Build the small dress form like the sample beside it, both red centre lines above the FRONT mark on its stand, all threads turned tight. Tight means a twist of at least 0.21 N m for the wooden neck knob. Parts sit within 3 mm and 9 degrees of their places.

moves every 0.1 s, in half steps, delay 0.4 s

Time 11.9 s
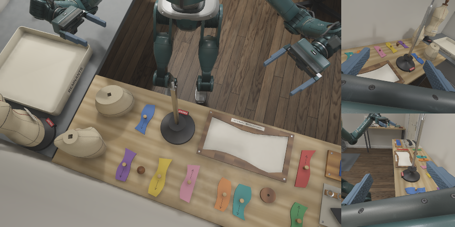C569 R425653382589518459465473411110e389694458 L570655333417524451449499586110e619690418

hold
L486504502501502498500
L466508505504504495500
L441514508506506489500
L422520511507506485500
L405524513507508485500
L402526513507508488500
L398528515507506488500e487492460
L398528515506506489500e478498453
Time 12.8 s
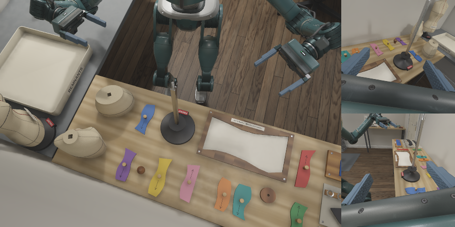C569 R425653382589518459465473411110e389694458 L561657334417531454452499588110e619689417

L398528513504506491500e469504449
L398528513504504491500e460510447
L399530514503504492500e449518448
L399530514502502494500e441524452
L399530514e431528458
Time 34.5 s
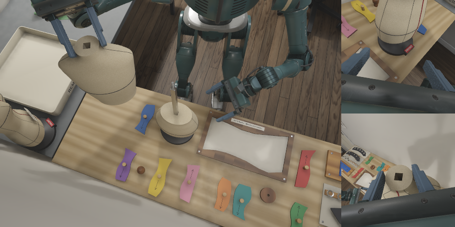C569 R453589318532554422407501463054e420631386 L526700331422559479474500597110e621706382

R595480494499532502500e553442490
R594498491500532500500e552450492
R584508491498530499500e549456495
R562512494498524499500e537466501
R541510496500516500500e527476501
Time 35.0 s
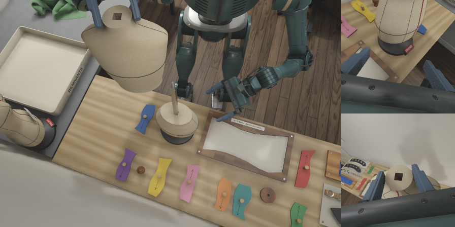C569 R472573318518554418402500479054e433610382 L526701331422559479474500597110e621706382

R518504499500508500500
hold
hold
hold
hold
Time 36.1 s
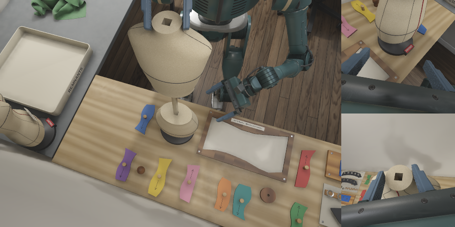C569 R492576316496553416400500505054e444600381 L527700331422559479474500597110e621706382

R500514503
R502512501
R500506500
hold
hold
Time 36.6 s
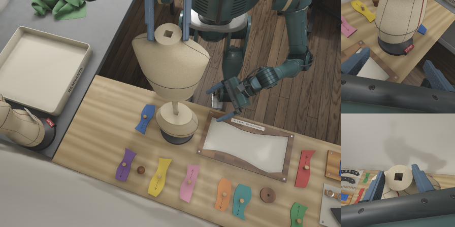C569 R492585318496553416400500505054e439602382 L526700331422559479474500597110e621706382

R500502497 L500500500
R500498497
hold
R500500500502500501500
R500502500
R500506500
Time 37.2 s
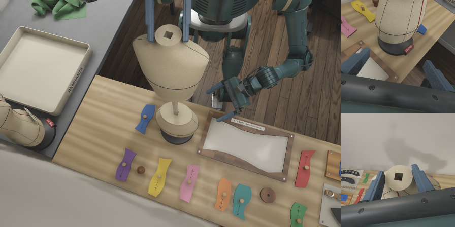C569 R492586318496553415400500505054e438603382 L526700331422559479474500597110e621706382

hold
R498506499
hold
hold
R498500499
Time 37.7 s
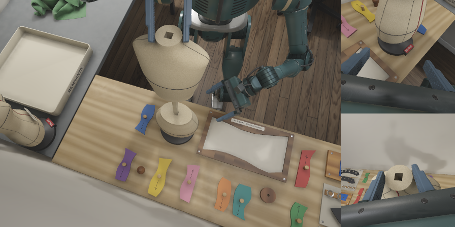C569 R492586318496553415400500505054e438603382 L527700331422559479474500597110e621706382

R500498497
hold
hold
R499502502
R497504500
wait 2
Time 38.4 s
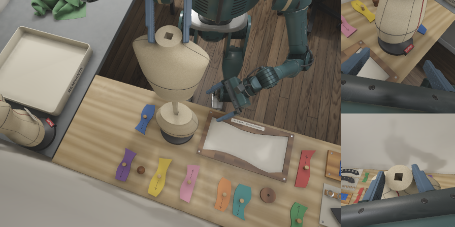C569 R492586317496554416400500505054e439603382 L527700331422559479474500597110e621706382

hold
R500500497
R500496497
hold
R498498499
R499502502
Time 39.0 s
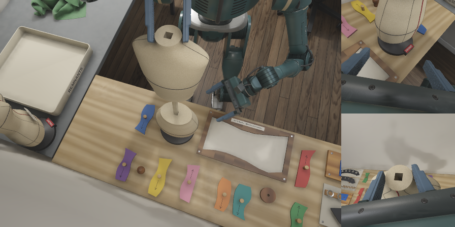C569 R492586318496553416400500505054e438603382 L527700331422559479474500597110e621706382

R499504502
hold
hold
hold
hold
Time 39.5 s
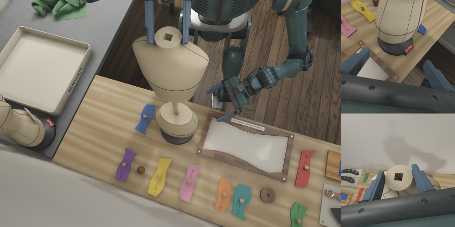C569 R492587317496554416400500505054e439603382 L527700331422559479474500597110e621706382

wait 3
R500518497502500501500
R500542493506502502500
R499570494
R500588500503500500500
R499598502
R500602503
R500606503
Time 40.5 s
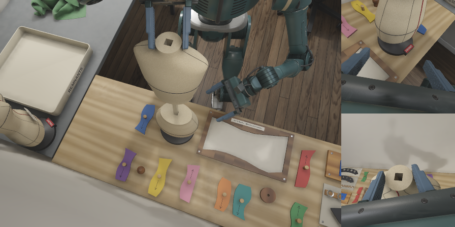C569 R492590317496555416400500505054e438605381 L527700331422559479474500597110e621706382

R500602503
R502588504
R501572506
R501548506
R501530506
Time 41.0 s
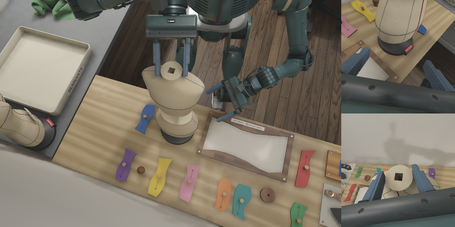C569 R492618316495556417400500506054e430619380 L527700331422559479474500597110e621706382

R501514506
hold
hold
R501502506503500500525 L512504484500492500466
R501500506 L528510463501486498500
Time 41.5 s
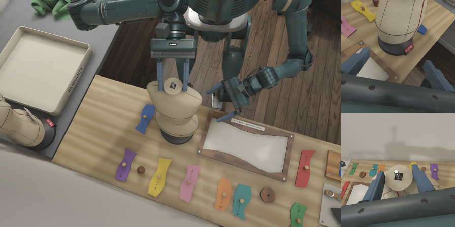C569 R492635316495556417400500506054e426628381 L527700331422559479474500597110e621706382

L544516443500478497500
R500496500 L555520424500470497500
R501490516 L561524416502466497500
R501476536e494480511 L567524412502466497500
R492456550e490468520 L567524412502466497500
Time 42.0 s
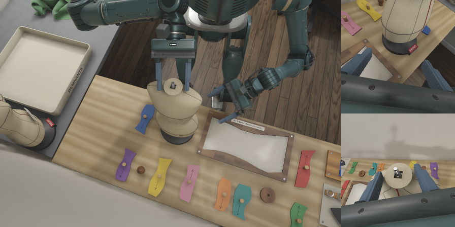C569 R492635317495556417400500506067e426628381 L529702327424560476469500595098e622705382

R482442547 L567524412501464496500
R458448503503500500500 L565524414501464496500
R437464454506500499500 L565526414502464497500e486502489
R421486432508500499500 L565526414501466498500
R417506434510498500500 L566526417501466498500
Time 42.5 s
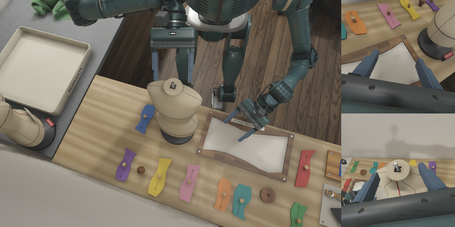C569 R492630323495556417400500506079e425624383 L546708305436562455443500582076e625704382

R413518439510498500500 L567522418502464497500
R412528441512498501500 L566524417504464498500
R418532443510498500500 L561522420504468498500
R426530449506498499500 L556522430501470498500
R446522462503500500500 L542514449501478498500
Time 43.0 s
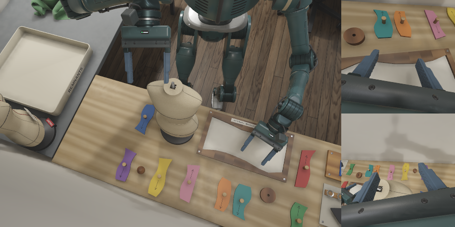C569 R475622314496561421400500505079e419625389 L564714282454564438420500560076e622703378

R464514475 L528510466501486498500
R484506488 L513504482500492500500
R495502496 L504502495
hold
hold
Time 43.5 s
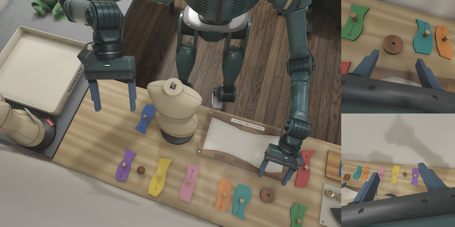C569 R454630300498567426400500503079e416631392 L579720262474567430406500535076e616699370

hold
hold
R501500498
hold
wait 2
L496508489
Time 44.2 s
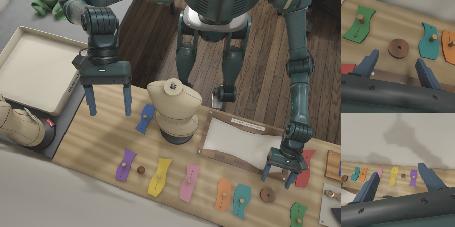C569 R452631298498567426400500503079e416632392 L581721260477567429405500532076e615699369

L490518477
L486524469
L486524469
L487524470
L491526473
L491522476
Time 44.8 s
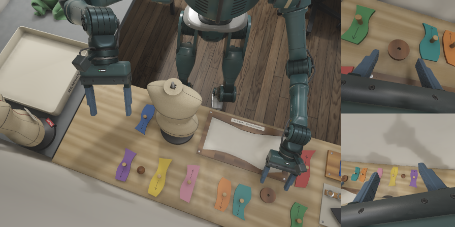C569 R453631298497567426400500503079e416632392 L580722258476567429405500532076e614698367

L493518480
L496510489
hold
hold
L502500501500500500465
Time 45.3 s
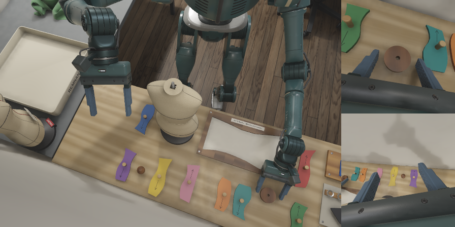C569 R453631298497567426400500503079e416632392 L577729250477567429405500532076e607694361

hold
hold
hold
hold
hold
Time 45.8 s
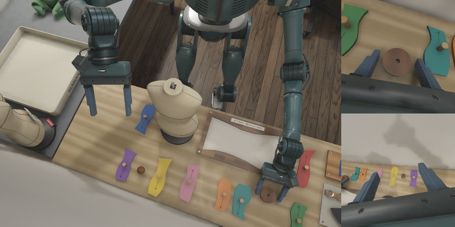C569 R453631298498567426400500503079e416632392 L577730248477567429405500532068e606693360

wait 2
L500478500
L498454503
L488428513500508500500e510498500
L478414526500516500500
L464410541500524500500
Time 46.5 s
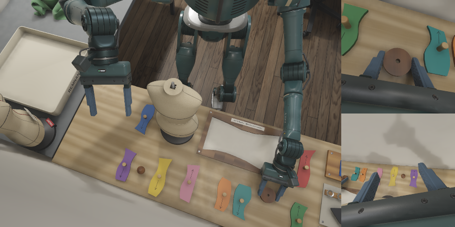C569 R453631298498567426400500503079e416632392 L577730248477567429405500532054e606693360

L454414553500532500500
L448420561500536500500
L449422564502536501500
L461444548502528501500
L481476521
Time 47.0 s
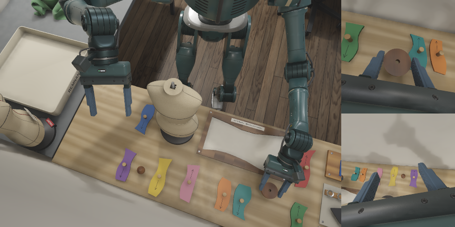C569 R453631298498567426400500503079e416632392 L572712254470567432409501541055e610693361

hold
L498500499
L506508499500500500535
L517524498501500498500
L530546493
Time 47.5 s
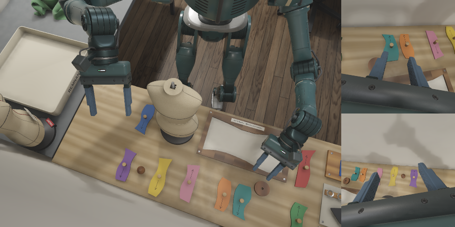C569 R453631298498567426400500503079e416632392 L562696267454567442422501563041e614691361

L544566488504498498500
L551576489
L550576488504500498500
L544568488502500497500
L533548493
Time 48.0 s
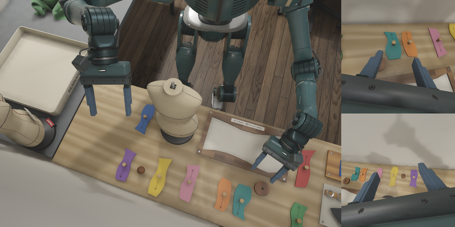C569 R453631298498567426400500503079e416632392 L565701266454568443422500563065e616692362

L520530497501500498500
L508510499
hold
hold
hold
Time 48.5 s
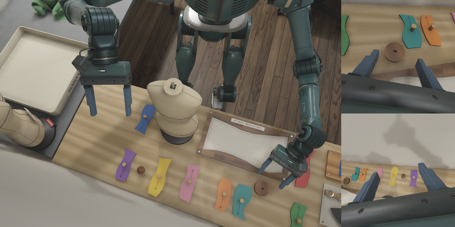C569 R453631298498567426400500503079e416632392 L576718263456570444422500562076e619694365

L488514489
L480530477
L476536472
L478534473
L478532476
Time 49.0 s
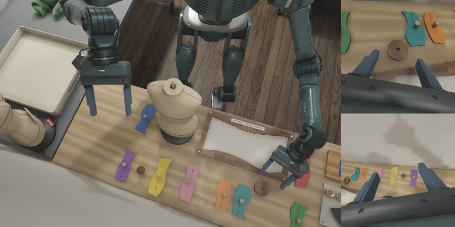C569 R453631298497567426400500503079e416632392 L578720263456571444422500562076e619694365

L483526479
L491514488
L498504496
hold
L499500502500500500465
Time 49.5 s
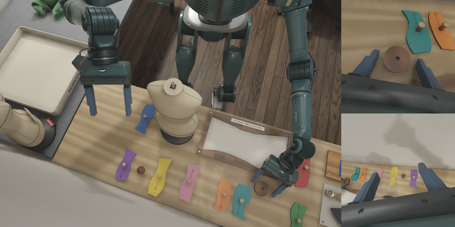C569 R453631298497567426400500503079e416632392 L572729255456571445422500562076e611691360

hold
hold
hold
hold
hold
hold
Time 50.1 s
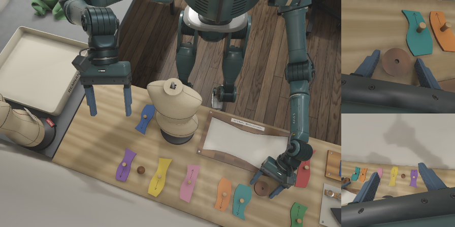C569 R453631298498567426400500503079e416632392 L571730255456571444422500562072e609691359

hold
L501478498
L500454500e504496498
L493428512500506500500
L482414527500514500500
L473410542500524500500
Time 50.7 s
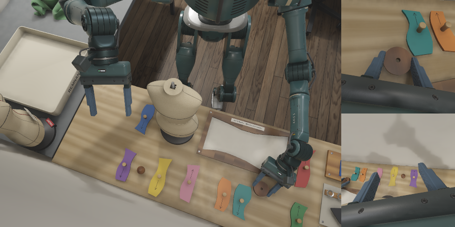C569 R453631298498567426400500503079e416632392 L571731255456571444422500562051e609691359

L465414556502532501500
L459416564502534501500
L455416566500534500500e508492496
L454418563500530500500
L451416558502524501500
